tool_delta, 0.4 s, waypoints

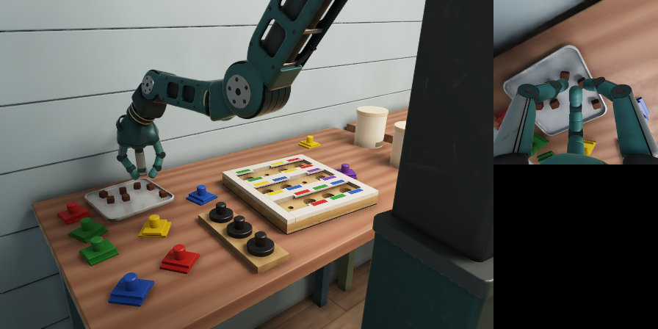R -254 367 841, -3 99 13, 96 6 -28, 19, tips 0 -22 153, 19 11 153, 9 -5 135. Base. Camera 411, 0 37 93, 100 0 0

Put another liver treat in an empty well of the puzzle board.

R496480507500500502499t500501500i500500500m500500500 B500500500
